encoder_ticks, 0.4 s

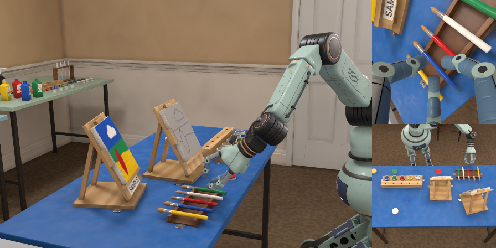R joints -50 37 87 -71 51 -68, 512 384 104, 68 -18 -71, -69 17 -71, 24, tips 0 -20 147, 17 10 146, -17 10 146. Torso joints 177. Base. Camera 427 1634 608, 12 -96 -25, -99 -12 -1
1482,2472,3040,1240,2625,1271,24,0,-20,147,17,10,146,-17,10,146,177,0,0,2048

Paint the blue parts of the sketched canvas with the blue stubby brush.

1500,2558,2931,1249,2618,1239,24,0,-20,146,17,10,147,-17,10,147,177,0,0,2048
